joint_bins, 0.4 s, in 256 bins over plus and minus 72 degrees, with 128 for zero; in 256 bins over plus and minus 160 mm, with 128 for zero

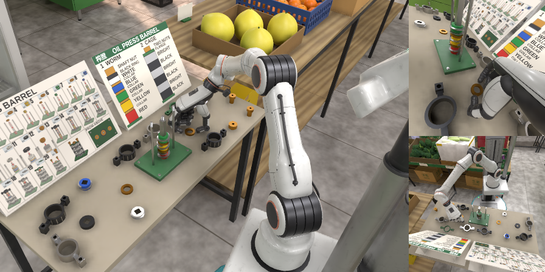R joints 51 39 85 18 83 -121, 519 -341 -3, -12 21 -97, 86 51 0, 28, tips 24 32 154, 24 101 156, 9 62 105, -14 57 94, -30 55 85. Torso joints 406. Base. Camera 73 635 959, 27 -69 -67, -91 -41 6

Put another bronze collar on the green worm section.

128 128 128 128 128 128 35 128 134 128 128 124 128 128 128 128 128 128 128 128 128 128 128 128 128 128
